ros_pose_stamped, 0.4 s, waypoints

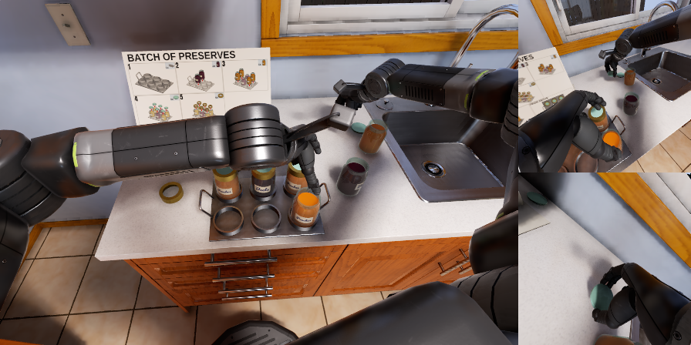R 578 -511 74, 0 0 -100, 97 -23 0, 48, tips 15 16 124, 24 78 125, 6 80 125, -10 40 60, -21 40 54. L 325 -243 203, -20 -44 -88, -90 43 0, 86, tips 15 3 124, 24 -97 125, 6 -97 125, -10 -40 65, -22 -39 59. Base. Head -20 50. Camera 66 -31 566, 60 -22 -77, -34 -94 0
right_pose: {position: {x: 0.5783, y: -0.5113, z: 0.0736}, orientation: {x: 0.786, y: 0.619, z: 0.002, w: 0.000}}
right_gripper: {position: 0.0480}
right_thumb: {thumb_x: 0.0150, thumb_y: 0.0160, thumb_z: 0.1244}
right_index: {index_x: 0.0240, index_y: 0.0785, index_z: 0.1252}
right_middle: {middle_x: 0.0059, middle_y: 0.0796, middle_z: 0.1249}
right_ring: {ring_x: -0.0098, ring_y: 0.0401, ring_z: 0.0597}
right_little: {little_x: -0.0212, little_y: 0.0397, little_z: 0.0543}
left_pose: {position: {x: 0.3253, y: -0.2427, z: 0.2025}, orientation: {x: 0.517, y: -0.819, z: 0.135, w: 0.209}}
left_gripper: {position: 0.0858}
left_thumb: {thumb_x: 0.0146, thumb_y: 0.0034, thumb_z: 0.1242}
left_index: {index_x: 0.0235, index_y: -0.0974, index_z: 0.1250}
left_middle: {middle_x: 0.0062, middle_y: -0.0972, middle_z: 0.1253}
left_ring: {ring_x: -0.0098, ring_y: -0.0404, ring_z: 0.0652}
left_little: {little_x: -0.0215, little_y: -0.0395, little_z: 0.0590}
base: {forward: 0.0000, left: 0.0000, turn_left: 0.000}
head: {pan: -0.351, tilt: 0.868}

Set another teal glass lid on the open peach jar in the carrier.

right_pose: {position: {x: 0.5177, y: -0.4486, z: 0.1126}, orientation: {x: 0.677, y: 0.736, z: 0.004, w: 0.002}}
right_gripper: {position: 0.0330}
right_thumb: {thumb_x: 0.0180, thumb_y: 0.0498, thumb_z: 0.1147}
right_index: {index_x: 0.0219, index_y: 0.0607, index_z: 0.1215}
right_middle: {middle_x: 0.0059, middle_y: 0.0615, middle_z: 0.1200}
right_ring: {ring_x: -0.0098, ring_y: 0.0414, ring_z: 0.0565}
right_little: {little_x: -0.0212, little_y: 0.0407, little_z: 0.0526}
left_pose: {position: {x: 0.3238, y: -0.2406, z: 0.1820}, orientation: {x: 0.579, y: -0.729, z: 0.229, w: 0.285}}
left_gripper: {position: 0.0859}
left_index: {index_x: 0.0234, index_y: -0.0979, index_z: 0.1249}
left_middle: {middle_x: 0.0061, middle_y: -0.0972, middle_z: 0.1253}
left_ring: {ring_x: -0.0099, ring_y: -0.0404, ring_z: 0.0653}
left_little: {little_x: -0.0213, little_y: -0.0395, little_z: 0.0588}
base: {forward: 0.0000, left: 0.0001, turn_left: 0.000}
